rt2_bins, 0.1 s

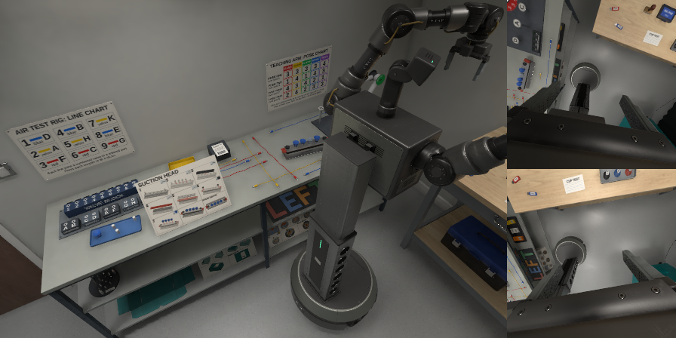R 419 -476 600, 0 0 -100, 0 -100 0, 110. L 459 -10 666, 0 0 -100, 0 -100 0, 110. Base. Camera -803 -555 1248, 33 64 -69, 86 -51 -7

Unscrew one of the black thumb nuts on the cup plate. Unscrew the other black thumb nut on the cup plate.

0 128 128 128 128 128 128 0 128 128 128 128 128 128 0 135 128 128
